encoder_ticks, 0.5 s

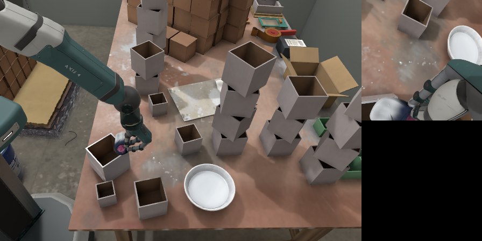R joints -35 37 103 34 10, 447 297 958, -47 -20 -86, 77 37 -51, 0, tips 12 37 124, 23 45 124, 5 49 126. Torso joints 711. Base. Camera 780 -154 1709, -23 63 -74, 91 42 8
1649,2472,3216,2432,2164,0,12,37,124,23,45,124,5,49,126,711,0,0,2048

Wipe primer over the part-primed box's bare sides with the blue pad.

1706,2429,3308,2352,2354,0,17,53,118,20,38,121,4,42,122,711,0,0,2048
